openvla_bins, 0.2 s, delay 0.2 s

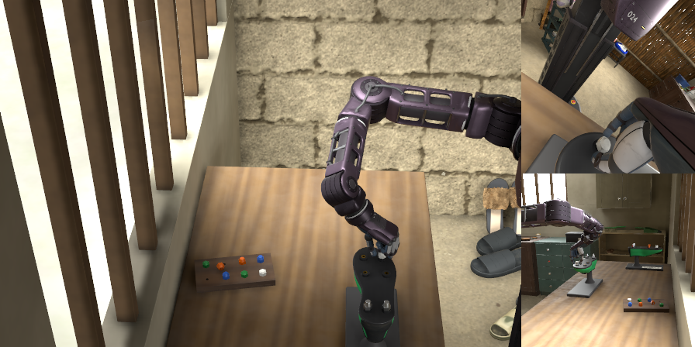R 269 177 1926, 3 81 59, 98 11 -20, 12, tips 13 22 104, 13 57 105, 5 37 62, -8 34 56, -18 33 49. Base. Camera 1451, -3 -81 -59

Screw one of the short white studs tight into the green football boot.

128 128 128 127 105 111 15 128 128 128 128 126 128 128 128 128 128 128 128 128 128 128 128 128 128
